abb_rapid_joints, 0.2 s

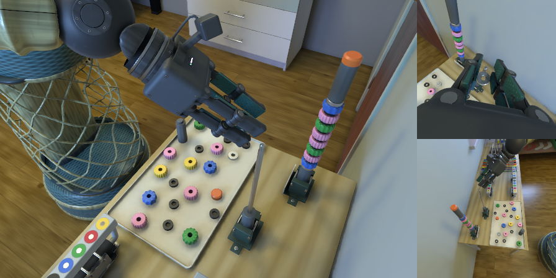R joints 129 50 51 104 84 33 37, 894 -234 367, 70 31 -64, 40 -92 0, 27. Torso joints 566. Camera 995 -513 663, -33 57 -75, 87 49 -2
MoveAbsJ [128.8,50.0,51.5,103.5,83.8,33.1,36.8], vmax, fine, tool0;
g_MoveTo 27.0;
Set_torso [566.1];

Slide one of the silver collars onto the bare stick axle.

MoveAbsJ [127.8,48.7,51.8,101.7,84.7,32.7,36.1], vmax, fine, tool0;
g_MoveTo 17.4;
